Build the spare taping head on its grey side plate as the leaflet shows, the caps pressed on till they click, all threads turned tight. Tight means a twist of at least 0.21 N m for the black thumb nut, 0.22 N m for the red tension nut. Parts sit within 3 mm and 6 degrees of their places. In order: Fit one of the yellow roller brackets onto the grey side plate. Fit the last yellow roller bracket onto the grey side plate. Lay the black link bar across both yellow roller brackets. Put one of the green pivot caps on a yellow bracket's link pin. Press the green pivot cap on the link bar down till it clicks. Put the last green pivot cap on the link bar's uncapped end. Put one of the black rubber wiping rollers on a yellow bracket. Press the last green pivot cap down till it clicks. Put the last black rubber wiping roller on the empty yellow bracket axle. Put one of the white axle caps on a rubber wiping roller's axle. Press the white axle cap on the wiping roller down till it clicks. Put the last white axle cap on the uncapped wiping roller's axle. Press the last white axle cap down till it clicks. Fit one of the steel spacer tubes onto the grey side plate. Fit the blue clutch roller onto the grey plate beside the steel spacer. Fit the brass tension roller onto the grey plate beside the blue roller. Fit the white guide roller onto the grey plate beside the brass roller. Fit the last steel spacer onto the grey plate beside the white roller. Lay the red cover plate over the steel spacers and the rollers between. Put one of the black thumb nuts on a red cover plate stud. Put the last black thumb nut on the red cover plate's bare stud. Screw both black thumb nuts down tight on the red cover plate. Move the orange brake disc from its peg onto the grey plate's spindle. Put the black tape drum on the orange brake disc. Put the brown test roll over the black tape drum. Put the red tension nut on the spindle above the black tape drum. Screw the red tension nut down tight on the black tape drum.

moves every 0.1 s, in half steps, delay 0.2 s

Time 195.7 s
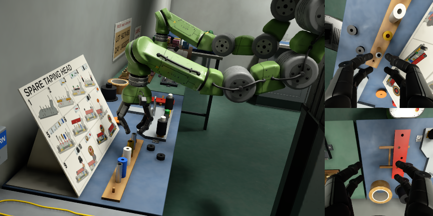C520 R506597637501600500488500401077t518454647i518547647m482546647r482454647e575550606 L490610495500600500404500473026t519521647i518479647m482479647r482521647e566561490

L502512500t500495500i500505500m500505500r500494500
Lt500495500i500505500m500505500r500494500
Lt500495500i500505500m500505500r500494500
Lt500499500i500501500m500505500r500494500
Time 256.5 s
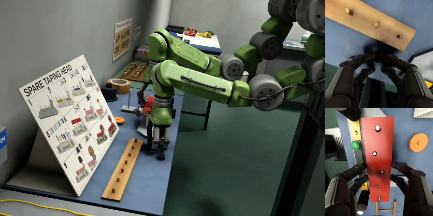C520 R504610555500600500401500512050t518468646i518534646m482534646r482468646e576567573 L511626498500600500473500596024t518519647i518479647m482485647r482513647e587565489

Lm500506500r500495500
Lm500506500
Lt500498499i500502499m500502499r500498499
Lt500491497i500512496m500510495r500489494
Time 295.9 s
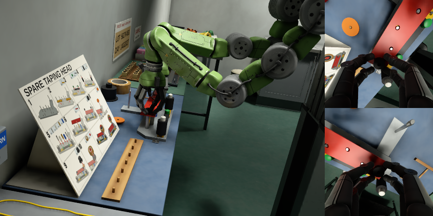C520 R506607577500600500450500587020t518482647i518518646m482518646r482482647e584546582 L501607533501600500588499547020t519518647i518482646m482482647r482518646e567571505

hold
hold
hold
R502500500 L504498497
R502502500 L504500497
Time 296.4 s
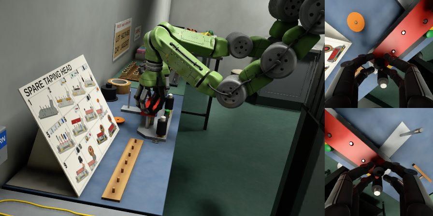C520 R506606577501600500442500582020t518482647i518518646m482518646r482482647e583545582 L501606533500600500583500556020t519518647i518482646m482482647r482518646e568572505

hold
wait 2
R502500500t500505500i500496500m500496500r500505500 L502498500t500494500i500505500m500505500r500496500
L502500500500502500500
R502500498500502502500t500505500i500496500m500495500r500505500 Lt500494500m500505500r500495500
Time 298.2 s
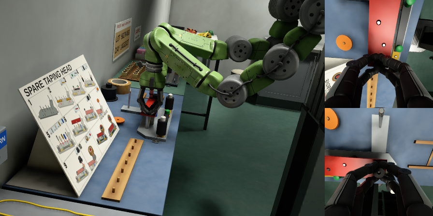C520 R506607577500600500514500599000t518493647i518508646m482508646r482495647e583549582 L501607533500600500599500484000t519504646i518492646m482495645r482507646e568571505

R502498500500608500500r500520489 L502496500500608502500
R504496499500608500500 L502496500500608500500
R502498500500610500500 L502496500500608500500
R502498500500610500500 L502496500500608500500
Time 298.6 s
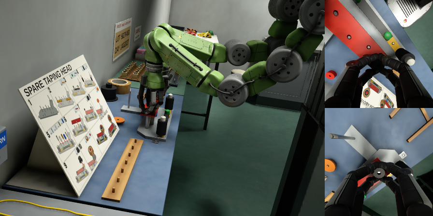C520 R506607577500600500582500557000t519495646i518506645m482506646r482496647e583553582 L501607533500600500556500417000t519503646i518493646m482496645r482507646e569570505

R504496499500608500500 L502496500500608500500
R504496499502608500500 L502496500500606500500
R502498500502608500500 L502496500500608502500
R502498500500608500500 L502496498500608502500t499488494
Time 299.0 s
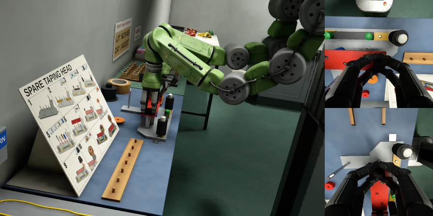C520 R506607577500600499599500489000t519495646i518506645m482506646r482496647e583557582 L501607533500600500488500401000t519503646i518493646m482496645r482507646e569568505

R504496499500610500500 L502496500500608500500r500483491
R504496499500610500500 L502496500500608500500
R502496500500610500500 L502496500500608502500
R502496500500610500500 L502496498500608502500
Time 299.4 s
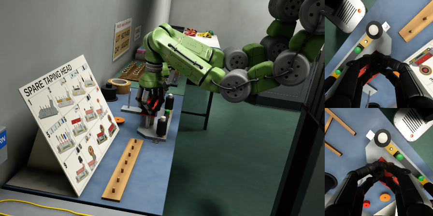C520 R506607577500600500551500414000t519495646i518506645m482506646r482496647e582561582 L501607533500600500414500449000t519503646i518492646m482496645r482507646e570566504

R502496500500608500500 L504496499500608500500
R502496500500608500500 L502496500500608500500
R502496500500610500500 L502496498500608502500
R502496500500610500500 L502496498500610502500
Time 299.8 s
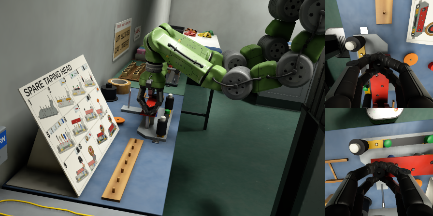C520 R506607577500600500481500402000t519495646i518506645m482506646r482496647e581564582 L501607533500600500402500517000t519503646i518493646m482496645r482507646e570563504

R502496500500608500500 L502496500500610500500
R502496500500608500500 L502496498500608500500
R502496500500608500500 L502496498500606500500
R502496500500610500500 L502496498500608502500
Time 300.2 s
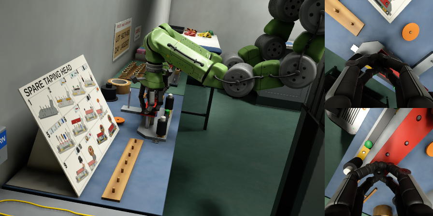C520 R506607577500600500410500456000t519495646i518506645m482506646r482496647e580567582 L501607533500600500455500589000t519503646i518493646m482496645r482507646e571560504

R502496500500610500500 L502496500500608502500
R502496500500608500500 L502496500500608500500
R502496500500600502500 L502496500500600500500
R502496500500564502500 L502496498500562500500
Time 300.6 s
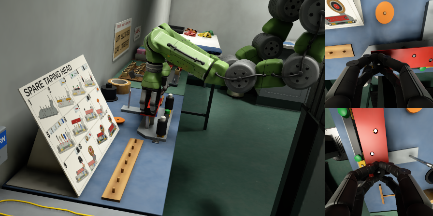C520 R506607577501600500407501536000t519495646i518506645m482506646r482496647e579569582 L501607533500600500533500594000t519503646i518493646m482496645r482507646e572557504

L502496500500522500500
hold
R502496500500500500500 Lt500489494i500517492m500514493r500484492
Lm500515492
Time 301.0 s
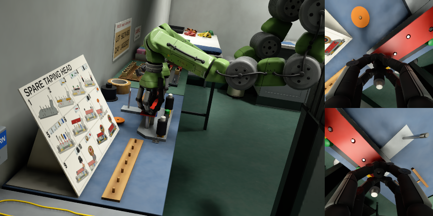C520 R506607577500600500434500575000t519495646i518506645m482504646r482498645e579571582 L501608533500600500573500568000t519503646i518493646m482496645r482507646e572555504

R502494500500498500500t499507496i500490495m500489494r500509494 L502494500t499495496i500511494m500508495r500490494
R502492500t499496499i500502499m500503498r500495499 L502492500t499506500i500499499m500496500r500502499
Rt499489500i500511501m500512500r500485501 Lt499513501i500491501m500488502r500510501
Rt499488501i500512502m500514502r500484502 Lt500512501i500490501m500487502r500510501
Rt500489501i500513502m500514502r500484502 Lt500510501i500491501m500487502r500510501
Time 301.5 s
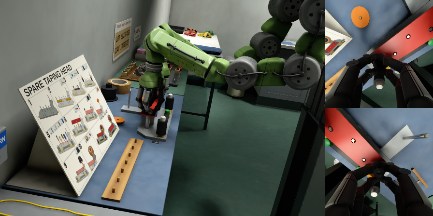C520 R506607577500600500434500575000t519493646i518506645m482504645r482498645e579571582 L501607533500600500573500568000t519505646i518493645m482495645r482508645e572555504

R504500499500492500500t500496501i500505501m500506501r500491501 L504500497500492500500t500504500r500504500
R502500500500454500500t501500500m500501500r500498500 L502500498500454500500t500501500m500498500r500501500
R502500500500414500500t500502500i500499500r500502500 L502500500500414500500m500501500
R502500500500394500500 L502500500500396500500
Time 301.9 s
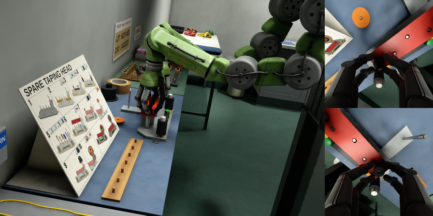C520 R506607577500600500432500573022t518481647i518519647m482519647r482480647e579571582 L501606533500600500572500570019t518518647i518483646m482481647r482518646e572555503

R502498500500392500500 L502498500500392500500
R504498499500392500500 L502498500500392500500
R504498499500390500500 L504498499500392500500
R502498500500390500500 L504498499500392500500
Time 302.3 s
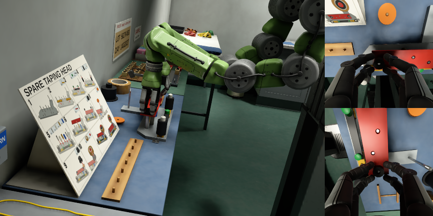C520 R506607577500600500401500510019t518483647i518518647m482518646r482482647e579569582 L501607533500600500508500600020t518518647i518482646m482482647r482518646e571558504

R502498500500392500500 L502500500500392500500
R502498500500392500500 L502500500500392500500
R502498500500392500500 L502498500500392500500
R502498500500392500500 L502498500500392500500
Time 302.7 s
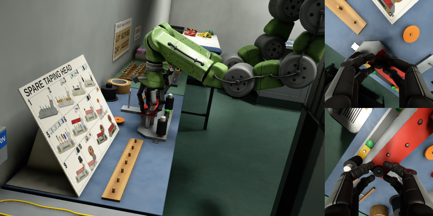C520 R506607577500600500425500434019t518483647i518518647m482518646r482482647e580566582 L501607533500600500433500574020t518518647i518482646m482482647r482518646e571561504

R502498500500390502500 L502498500500392500500
R502498500500390502500 L502498500500392500500
R504498499500392500500 L502498500500392500500
R504498499500392500500 L502498500500392500500
